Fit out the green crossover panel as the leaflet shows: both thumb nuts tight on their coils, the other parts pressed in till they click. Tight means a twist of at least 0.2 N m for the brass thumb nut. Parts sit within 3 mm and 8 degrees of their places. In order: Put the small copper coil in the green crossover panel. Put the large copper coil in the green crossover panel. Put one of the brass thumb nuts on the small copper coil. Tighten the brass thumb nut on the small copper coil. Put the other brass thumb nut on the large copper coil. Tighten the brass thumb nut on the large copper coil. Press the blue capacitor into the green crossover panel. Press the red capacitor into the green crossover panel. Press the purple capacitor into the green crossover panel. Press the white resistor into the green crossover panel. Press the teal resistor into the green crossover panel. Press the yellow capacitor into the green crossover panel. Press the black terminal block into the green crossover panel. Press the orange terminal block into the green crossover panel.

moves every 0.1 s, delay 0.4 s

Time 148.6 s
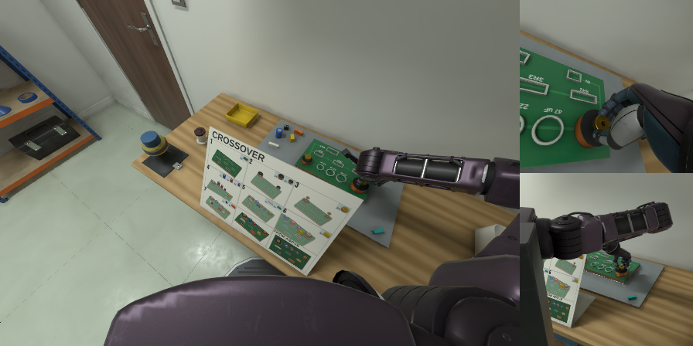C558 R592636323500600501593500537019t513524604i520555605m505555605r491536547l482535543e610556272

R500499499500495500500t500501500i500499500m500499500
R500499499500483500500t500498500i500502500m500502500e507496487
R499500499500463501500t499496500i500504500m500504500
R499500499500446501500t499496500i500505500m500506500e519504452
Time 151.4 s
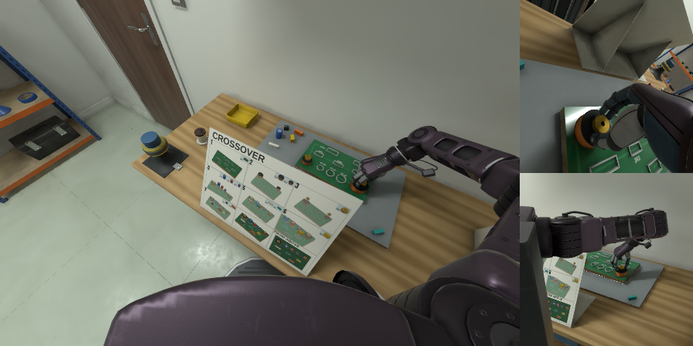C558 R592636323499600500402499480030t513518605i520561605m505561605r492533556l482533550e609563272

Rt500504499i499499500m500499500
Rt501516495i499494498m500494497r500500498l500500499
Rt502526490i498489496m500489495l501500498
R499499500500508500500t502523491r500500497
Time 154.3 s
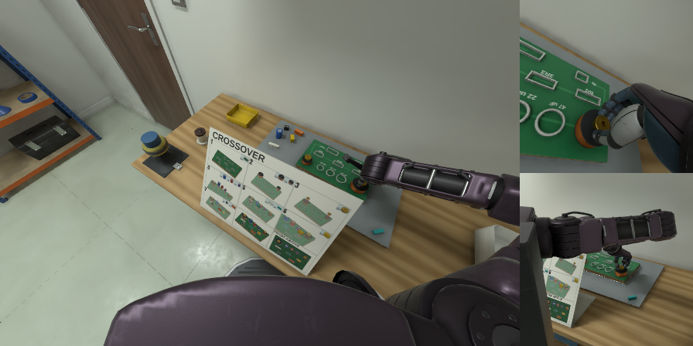C558 R592636323499600500588501547019t513524604i520555605m505556605r491536547l482535543e611560268

hold
R500499499t501515496i499494498m500494498
R500499499500496500500t500505499i500498499m500498499
R500499499500489500500t500499500i500501500m500501500
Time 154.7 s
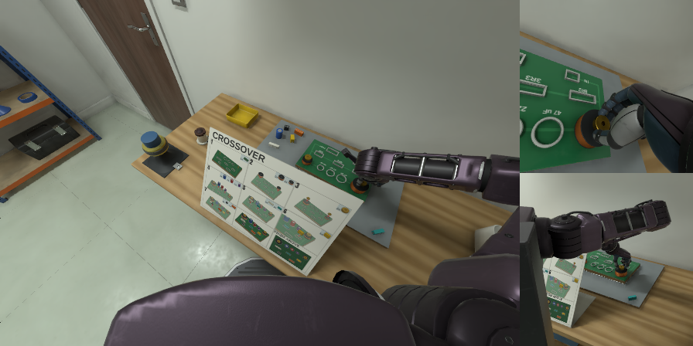C558 R592636323500600500593500537019t513523604i520555605m505555605r491536547l482535543e609556273

R500499499500471500500t500497500i500503500m500504500
R499500499500452501500t500496499i500505500m500505500e518504457
R499500498500440500500i500504500
R499499498500437500500t499497500m500502500r500500501
R499498499501442500500t500499500l500500502
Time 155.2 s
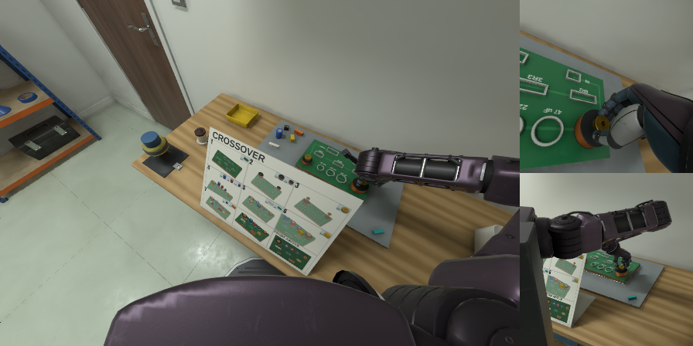C558 R592636323500600500589500545022t513521605i520556605m505556605r491536547l482535543e611556269

R499498500501448500500r500498505l500499503
R499499500501454500500r500499503l501497504
R499499501501462500500r500498506l501498504
R499499501501467501500i500501500l500500503
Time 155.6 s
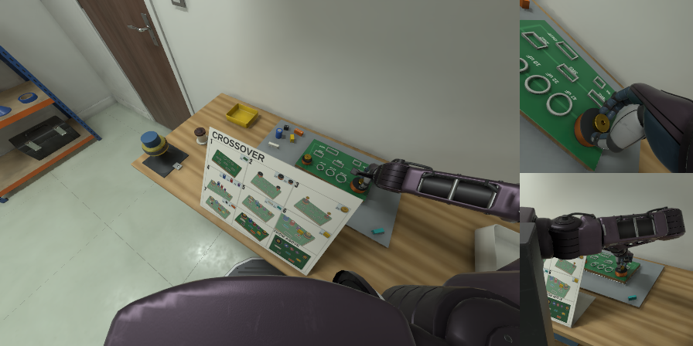C558 R592636323500600499535501594030t513518604i520560605m505560605r491536547l482535543e617556253

R499498501501471501500r500499504l500500502
R500499501501471500500
R499499500501470500500l500500501
R498500500500466500500
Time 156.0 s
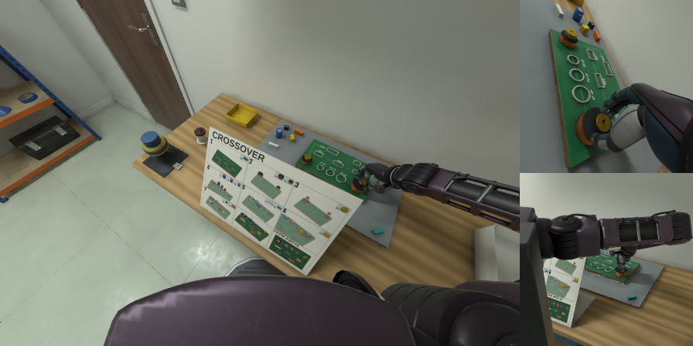C558 R592636323500600499479501598030t513518604i520560605m505560605r492534552l482533548e618556249

R497499500500464500500
R497499500500458500500
R498499500500449500500e490516527
R499499500500442501500
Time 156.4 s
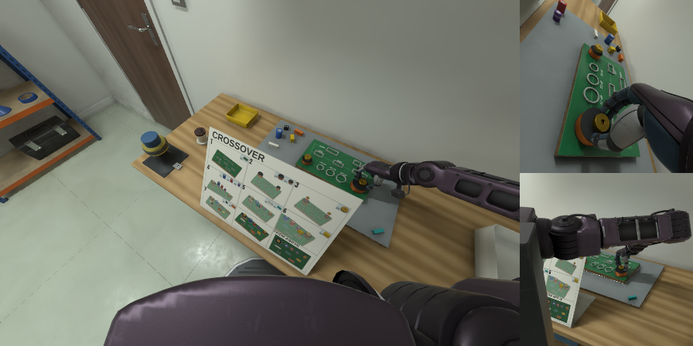C558 R593636323500600500443501582030t513518604i520561605m505560605r492533555l482533549e617556252

R499500499500438501500e481516544
R498499500500448500500
R498499501500469499500
hold
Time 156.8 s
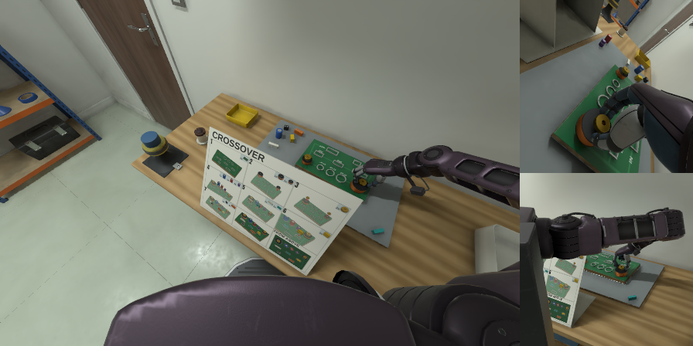C558 R592636324501600500407501536030t513518604i520561605m505560605r492533555l482533550e614561262

R500499499
hold
Rt500504500i500496500m500496500
hold
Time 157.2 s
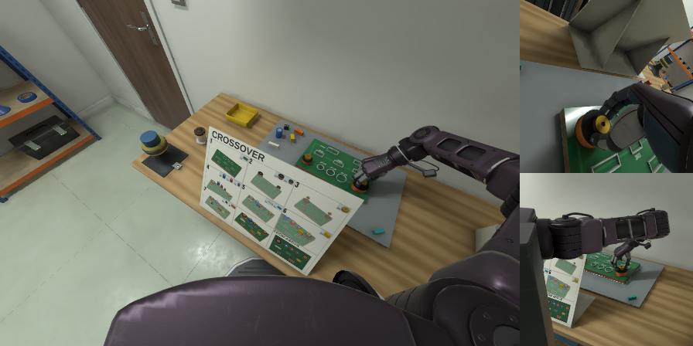C558 R592635323499600500402499480030t513518604i520561605m505560605r492533555l482533550e609562272

Rt500504500i500495500m500496500
Rt500504500i500495500m500496500
Ri500498500m500499500
Rt501518495i499492498m500492497r500501499l501500499
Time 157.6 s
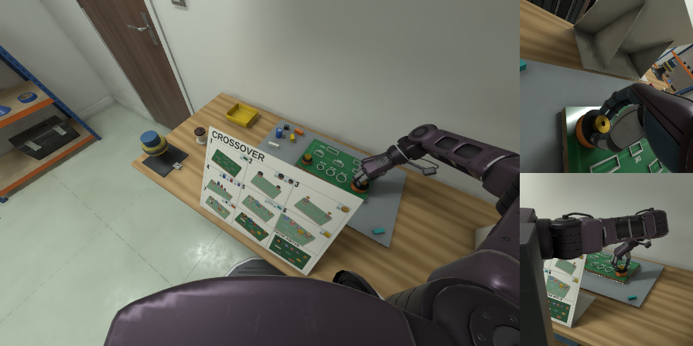C558 R592635323500600500402500479027t513519604i520559605m505559605r492533555l482533550e609562273

R500500499500502500500t503531487i498486495m499486494r500500497l501500498
R499500499500519500500t503531486i498486494m499485493
R499500499500539500500t504528488i498485495m500484494r500500498l501500498
R499499499500551500500t504525490i497486496m500486495r500500498l500500498e518491460
R499499499501555500500t503523491i497487496m500487495r500500498
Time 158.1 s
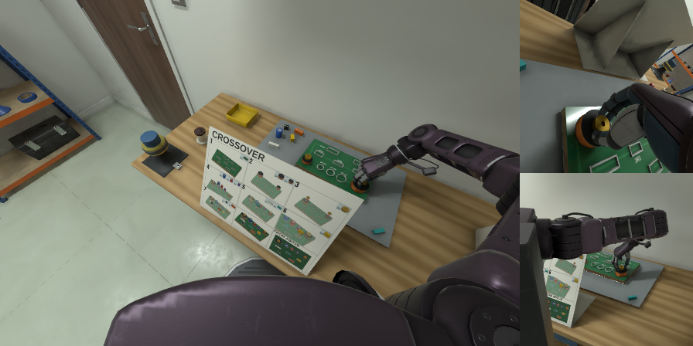C558 R592635323500600500402500480020t513523604i520555605m505556605r492534555l482533549e609562273

R499499499501553500500t503520493i497489497m500489496r500500498l500500498
R499500499500550500500t502516495i498491498m501492497r500500498
R500500499500545500500t502513496i499493498m501493497r500500498l500501498
R499500499501537500500t501510497i499494498m500494498r500500498
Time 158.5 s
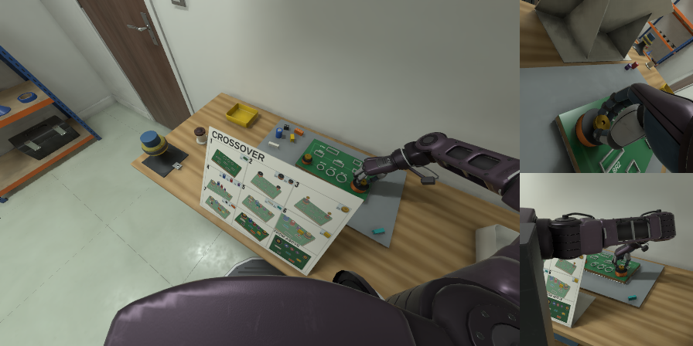C558 R592636324500600499404501529018t512525604i521555605m505555605r492534552l482533547e614560260

R499500499501532500500t501508498r500501498l500501498
R499500499500530500500t501509498
R499500499500530500500t501513497i498492498m500492497l500501499
R499500499500531500500t502516495i498491497m499490496r500501499
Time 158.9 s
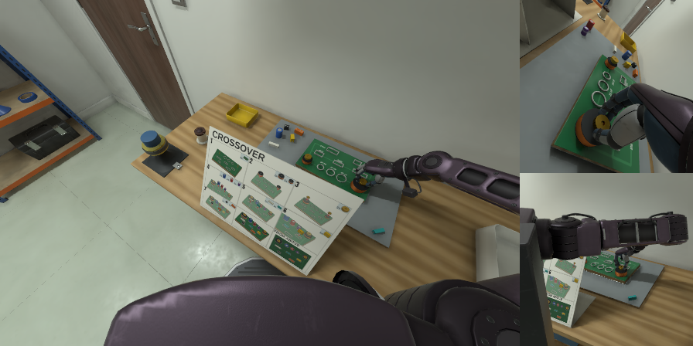C558 R592635323501600499440501580019t513524604i520556606m506556605r492533549l482534545e618557250

R499500499500533500500
R499500500500537500500t502515495
R500500500500545499500r499501500
R500499500500551499500t502516494i499490497
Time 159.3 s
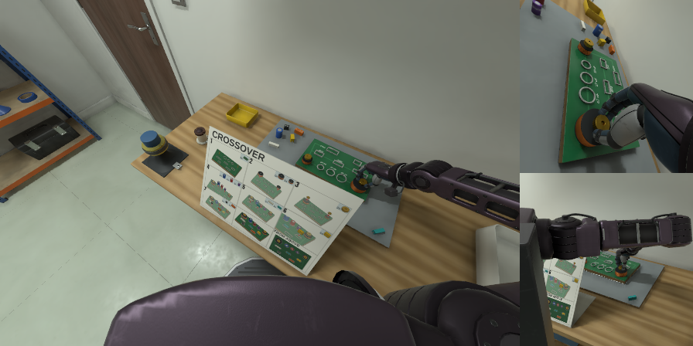C558 R592635323500600500476500597019t513524604i520556605m505556605r492534548l482535543e618557247

R500500500500556499500t502518494e492505533
R499499500501553500500i498489497m501490496
R500499500501542499500t501519493
R500499500500532500500e490502526
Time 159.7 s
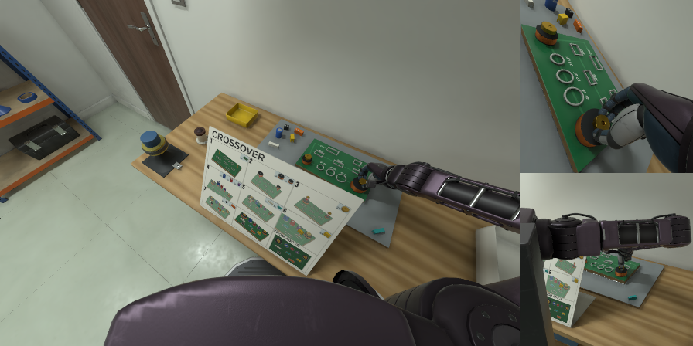C558 R592636323500600499527501596019t513524604i520556605m504555605r492535547l482535543e617559252

R499500500499527500500t501518494i498491497m500491497e489492529
R499500500499524500500m499492497e487479533
R500499499500516499500
R500499499t502517495
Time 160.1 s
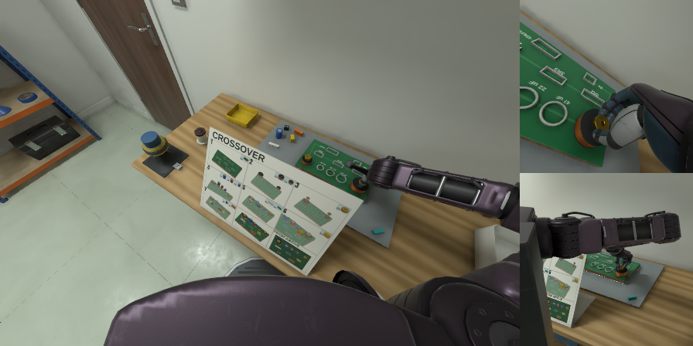C558 R592636323500600501579500561019t513523604i520555605m506555605r491536547l482535543e613562264

Ri499492498
R500499499
hold
R499499500500498500500t500509498i499496499m500496499
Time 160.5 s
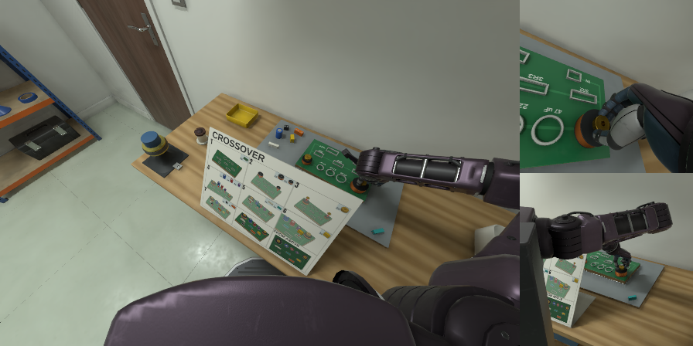C558 R592636323500600500593500538019t513523604i520555605m505555605r491536547l482535543e610557272

R499499499500494500500t499500500i499500500m500501500
R500499499500481500500t500498500i500502500m500502500
R499500499500461500500t500496500i500504500m500504500
R499500499500445500500i500504500m500504500e519504451
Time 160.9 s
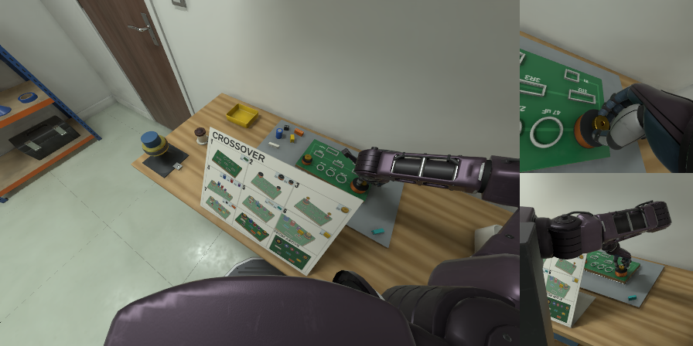C558 R592636323500600500593500538019t513523604i520555605m505554605r491536547l482535543e610557272

R499499499500438500500
R500499499500440500500m500502500r500499502l500500501
R499498499501446500500i500501500m500502500r500499503l501498504
R499499499501451501500t499499500l500499503
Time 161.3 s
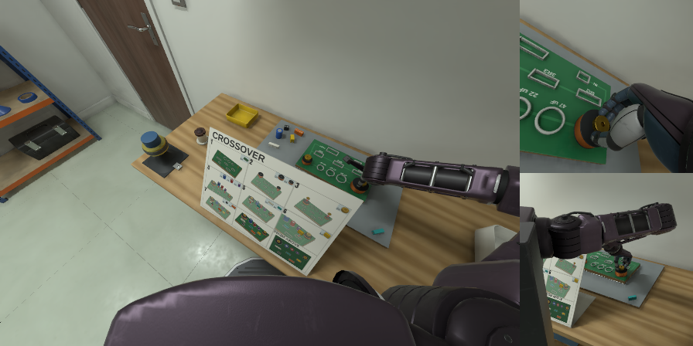C558 R592637323500600499569501573026t513519605i520558605m505558605r491536547l482535543e614557262

R499499500501459501500i500501500m501501500r500499505l501498504
R500499501501465501500l500499503
R500498501501470500500r500499504l501499503
R499499501501471500500
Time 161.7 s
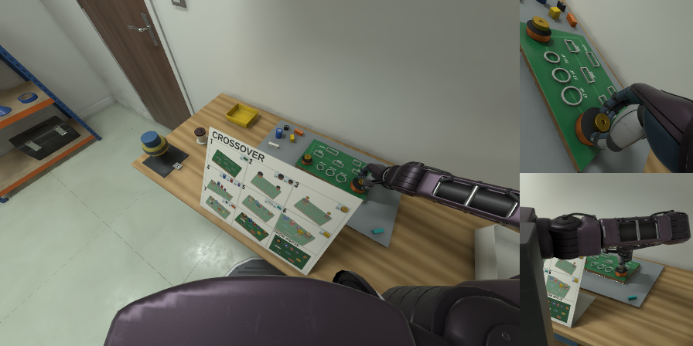C558 R592636323500600498503502600030t513518605i520560605m505560605r491535550l482534546e618557249

R499499501501471500500l500500501e498503506
R498500501500467500500r500500501l500500501
R498499500500464500500
R497499500500462500500
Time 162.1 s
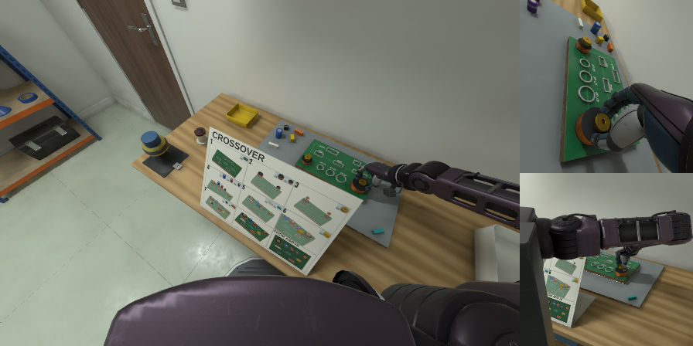C558 R592636323500600499461501592031t513518605i520561605m506561605r491533554l482533549e618556249

R498499500501454501500
R498499500500446501500
R498499500500439501500
R498500500500440500500
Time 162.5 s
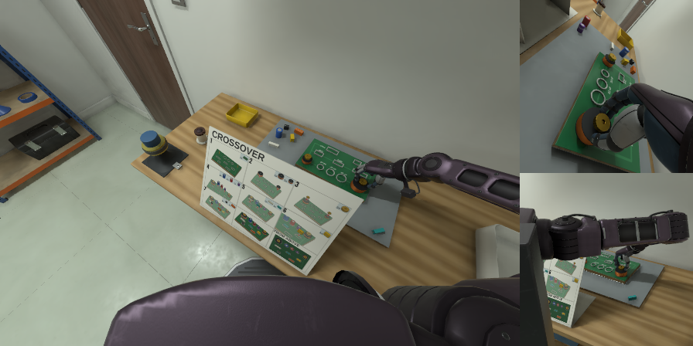C558 R592636323501600499425501566031t513518605i520561605m506561605r491533555l482533550e616557254

R499500500500458500500
R499499500500480499500
R500499499
hold
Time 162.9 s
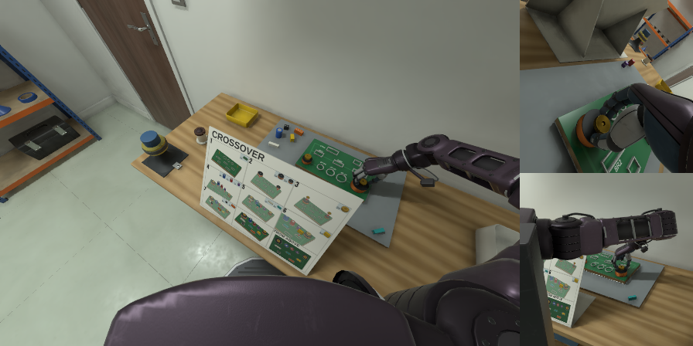C558 R592636323499600500400499497031t512518605i520561605m506561605r491533555l482533550e611561269

hold
hold
hold
R498500500
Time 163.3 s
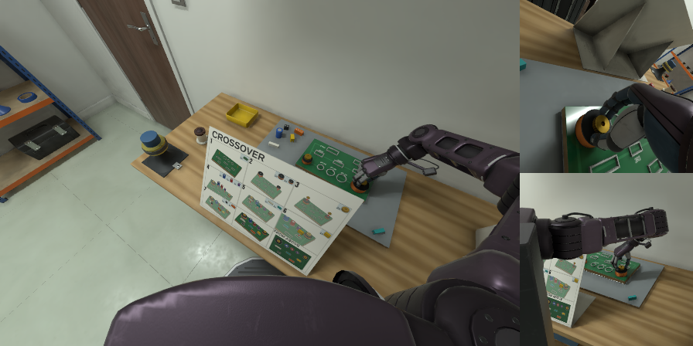C558 R592635323500600500402500479031t512518605i520561605m506561605r491533555l482533550e609562273

hold
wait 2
Rt500505500i500495500m500495500
hold
Rt500505500i500495500m500495500
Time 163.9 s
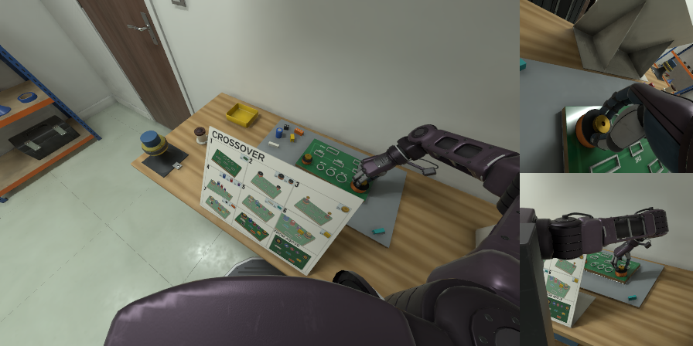C558 R592636323500600500402500480031t512518605i520561605m506561605r491533555l482533550e609562273

Ri500499500m500499500
Rt501515496i499493498m499494498r500501499l500500499
Rt503527490i498487496m499488495r500500497l501500498
R499499499500509500500t503531487i498485495m499486494
R499499499500529500500t503527488i498486495m500488494r500500498l501501498
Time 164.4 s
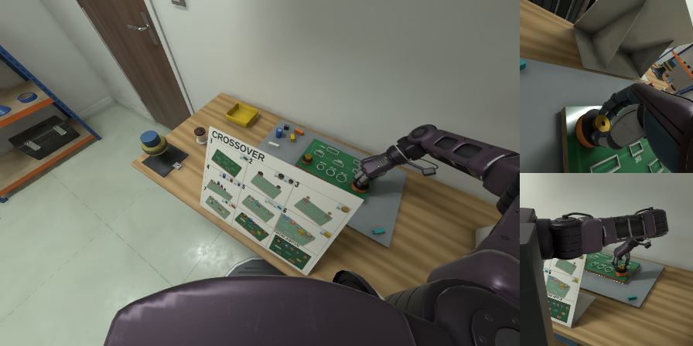C558 R592636323500600500402500480022t513522605i520556605m505556605r491534555l482533550e609562273

R499499499500546500500t503526490m500488495r500500498l501500498
R499499499500554500500t502524491i499487496m500489496r500500498
R499499499500554500500t502521492i499488496r500500498l500500498
R499499499500552500500t503519494i499490498m499491497r500500498l500500498
R500499499501548500500t503516495i498492498m499492497r500500498
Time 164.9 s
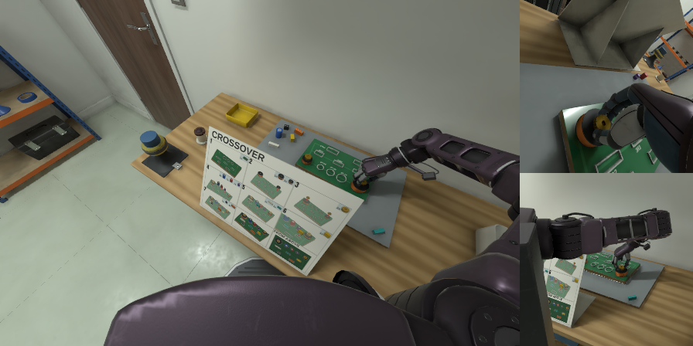C558 R592636323500600500401500511018t512524604i519555605m505555605r491534552l483533547e612561266

R500499500501541500500t503514496i498493498m500493497r500501498l500500498e506491480
R499499500501534500500t503512497i498494498m500494498r500501498
R499500500500529500500t502510497l500501499
R499500499500529500500t502511497
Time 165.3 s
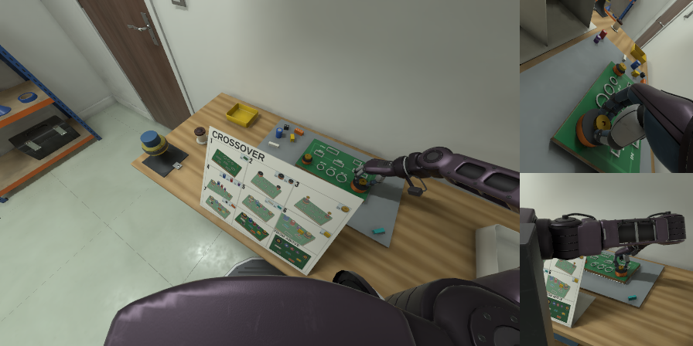C558 R592636323500600499430501572019t512524604i521555605m505555605r492534550l482533545e617558252

R499499499500530500500t502513497i499492498m500493498r500501499
R499499499500532500500t502516495i499491497m500492497l500501499
R499500500500534500500t502518494i499490497m500491496
R499500500500540500500t502516495r500501499
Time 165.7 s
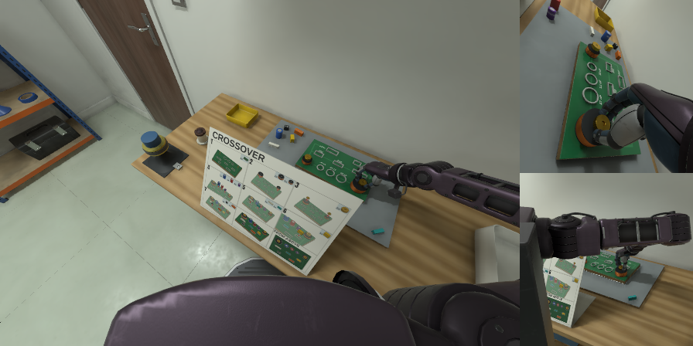C558 R592637323500600499465501594020t512524604i520556605m505556605r492534548l482534544e618557248

R500499500500548499500t503516495l500501500
R500499500500554499500
R500499500500556499500
R499499500501549500500
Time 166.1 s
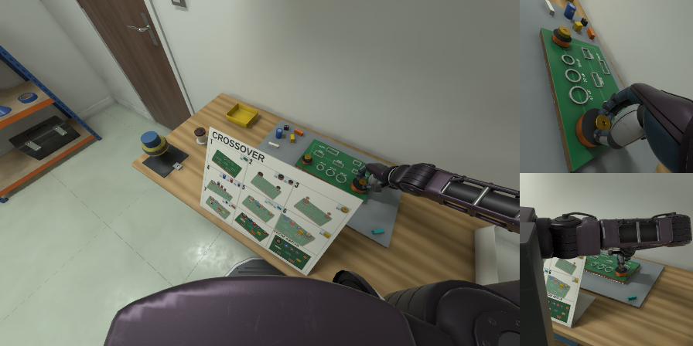C558 R592637323500600499510501600019t512524604i520555605m505556605r492535547l482535543e617558249

R499499500500538500500
R499499500500529500500e490499526
R498500500499526500500e488485532
R499499500500521499500e489478529
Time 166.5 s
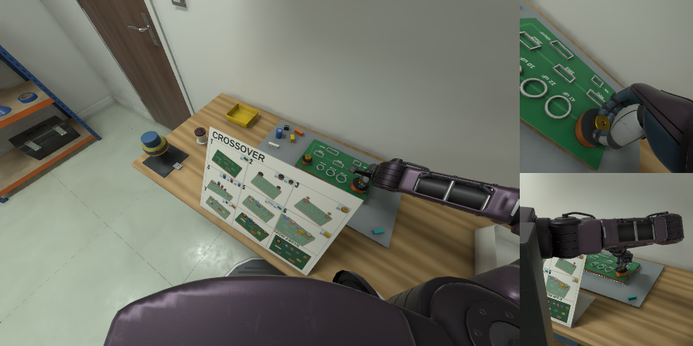C558 R592636323500600500571500570019t513523604i520555605m505555605r492536547l481535543e615561260

R500498499500513499500
R500499499
hold
hold
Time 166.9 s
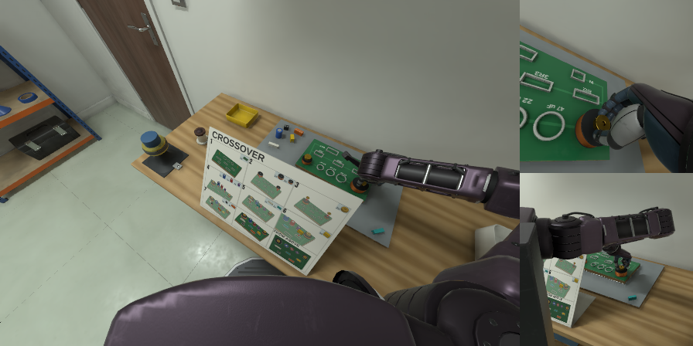C558 R592636324499600500591500541019t512524604i520555605m505555605r492536547l481535543e610558271

R499499499499496500500t502514496i499493498m500494498
R499499500499489500500t501505499i499497500m500498500
R499499500500470500500t500499500i500501500m500501500
R499499499500452500500t499497500i500503500m500503500
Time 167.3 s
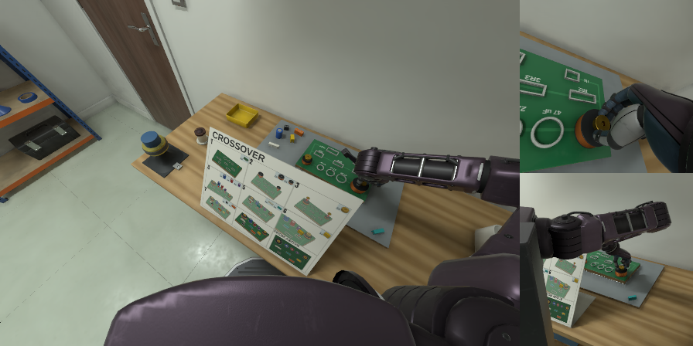C558 R592637323500600501593500537019t512523604i520555605m505555605r492536547l481535543e609557272

R499499499500440500500t499496500i500505500m500505500e519503448
R499499499500439500500i500504500
R500499499501443500500m500502500r500500501l500500501
R499499499501449501500t500499500m500501500r500499504l500498502
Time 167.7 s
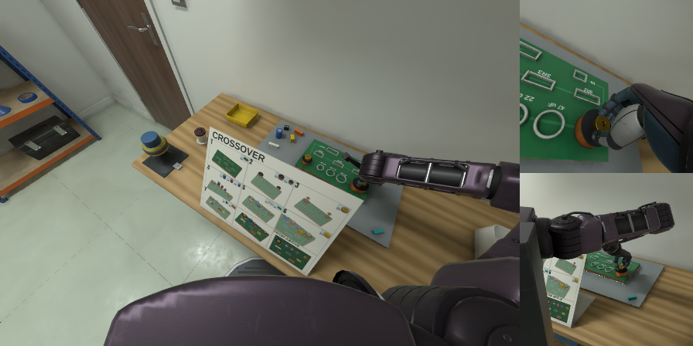C558 R592636324500600499575500566023t513521605i520556605m505556605r492536547l481535543e613557265

R499500500501455501500r500499503l501498505
R499499501501463501500r500498505l500499503
R500499501501468501500r500500503l500500502
R500499500500471500500r500501503l500500501
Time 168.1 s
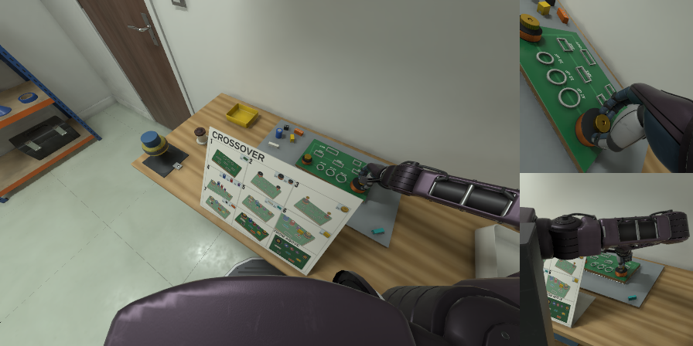C558 R592636323500600499510501600029t512518605i520560605m505560605r492536548l481535544e617557250

R500499501500471499500r500500502l500500501
R499500500500469499500l500500501
R498500500500466500500l500500501
R497499500500464501500r500499502l501499502
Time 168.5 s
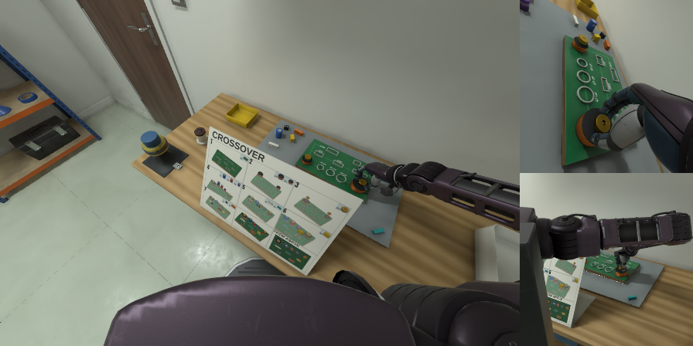C558 R592636323500600499466501594030t512518605i520560605m505560605r492535553l481534547e618556249

R497498501501458501500l501499502
R498499500501449501500e490514529
R498499500500441500500
R498501499500439500500
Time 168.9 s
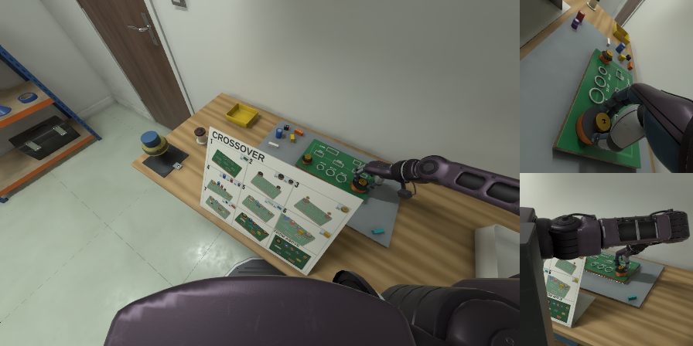C558 R592636323501600499430501571030t512518605i520560605m505560605r492534554l482533548e616557254

R498500500500447500500
R499499500500469500500
R499499499499489499500
hold
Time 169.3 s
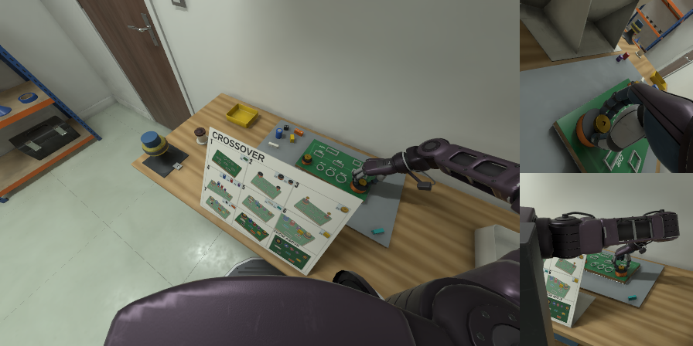C558 R592637323500600500400500507030t512518605i520560605m505560605r492534556l482533550e612562267

hold
Rt501505500i500495500m500496500
Rt501506500m500495500
Ri500495500
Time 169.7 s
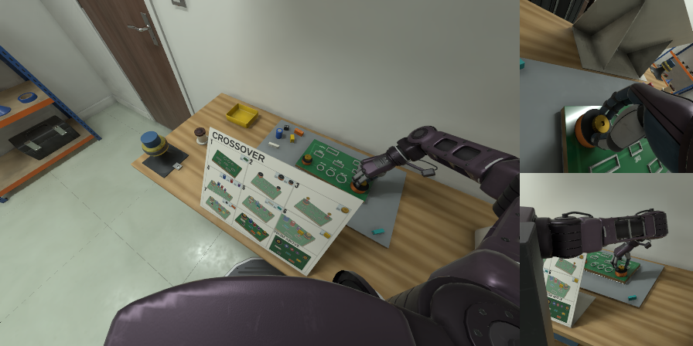C558 R592637323499600500402499480030t512518605i520560605m505560605r492534556l482533550e609564273

Ri500499500m500499500
Rt501514496i499494498m500495498r500500498l500500499
Rt502525490i498488496m499490495l500500498
R499499500500502500500t503527489i498487496m499489495r500500497l501500498
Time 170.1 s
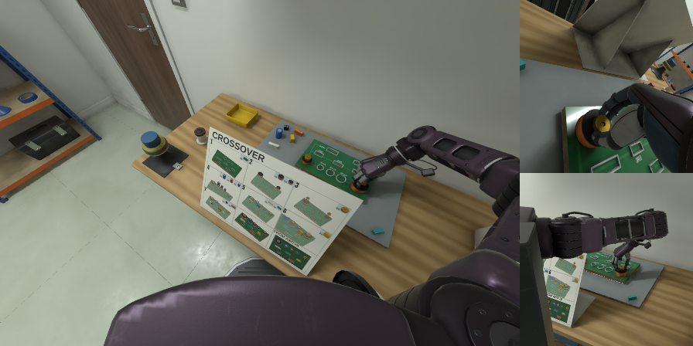C558 R592637323500600500402500480022t513522605i520556606m505557605r492534556l482533550e608564273

R499499500500518500500i498487496m499488496l501500498
R498499500500538500500t502524491r500500498l501501498e514490472
R498499499501551500500t501521492i498488496m500490496r500500498l500500498
R499499499501555500500t500514496i499492498m501494498r500500498l500500498
R499499500500553500500t500512496i499494498m501495498r500500498l500500498
R500499500500551500500r500500498
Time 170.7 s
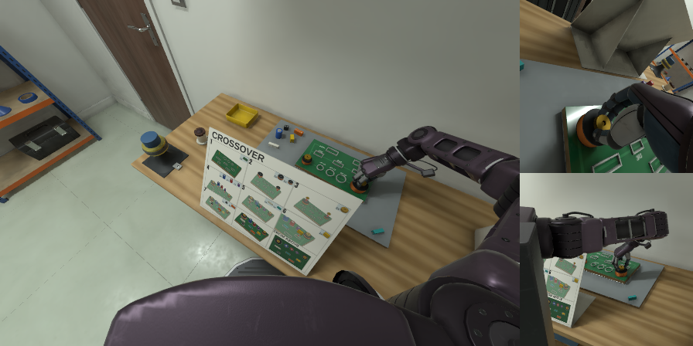C558 R592637323500600499400500494018t513525604i520555605m504555605r492533553l483533547e611562268

R500499500500544500500t502513496r500500498l500501498
R500499500501537500500t503515496i498492498m499493498r500500498
R499499500501531500500t503519494i498490497m499490496r500501498
R499499500500529500500t503521493i498488497m499489496l500501499
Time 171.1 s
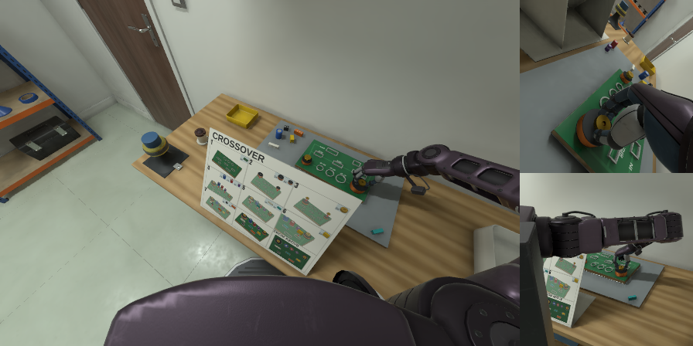C558 R592637323500600499420501560019t511524604i520555605m505556605r492533551l482533545e616559254

R499499500500529500500
R499500500500531500500m500490496r499501499
R499499500500533500500t502519494i498489497
R500499500500537500500t502517495i498491497m500492497
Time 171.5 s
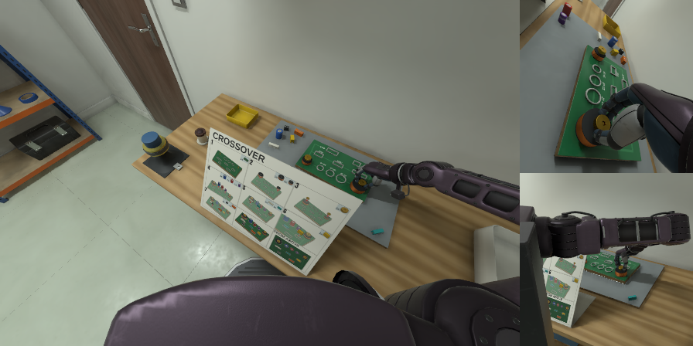C558 R592637323500600500457500590019t512524604i520555605m505556605r492534548l482534543e618558249

R500499500500544500500t502515495m500493497r500501499
R500499500501551500500t502514496i498492498m500493498
R499499500501555500500t502513497m500494498
R499499500500553500500r500501500e489509536
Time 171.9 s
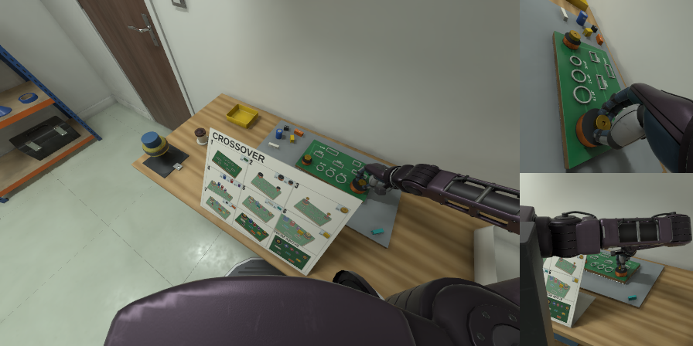C558 R592637323500600499497501600019t512524604i520555606m505555605r491535547l482535543e618558249

R500499500500543499500t502513497i499493498
R500499499499533499500t502512497i499494498m500495498
R499500499499528500500t502511497e489494528
R499500499499525500500t502510498i499495499m500497499e487480533
